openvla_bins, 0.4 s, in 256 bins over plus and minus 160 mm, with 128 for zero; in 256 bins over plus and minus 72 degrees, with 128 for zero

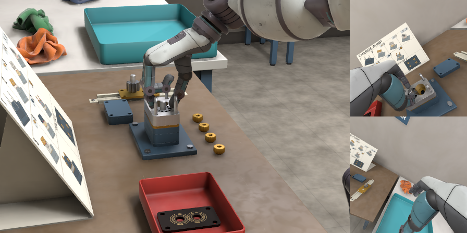R 56 -595 1699, -1 92 40, -99 4 -12, 119, tips 21 -14 152, 30 130 154, 6 130 155. L -25 -35 1263, -9 91 41, 96 -3 26, 12, tips 21 -35 153, 23 -81 155, 9 -54 91. Camera 585, 1 -92 -40

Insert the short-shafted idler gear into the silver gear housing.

128 128 128 128 128 128 255 128 128 128 128 128 128 128 128 128 128 118 124 128 128 128 26 128 128 128 128 128 128 128 128 128
